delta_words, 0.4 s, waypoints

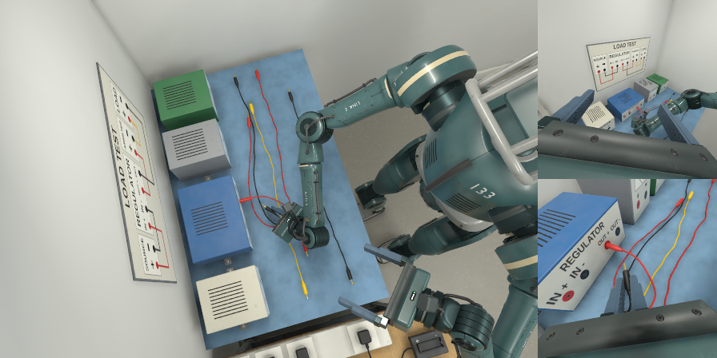R -49 1224 242, -59 65 47, 60 -2 80, 11. L 135 796 29, -85 30 43, 50 18 85, 110. Base. Camera 1291, -5 96 28, 100 5 0

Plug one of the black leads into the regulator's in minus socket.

R left 12 up 3 near 8 ccw 17 close 11 L right 0 B500500500
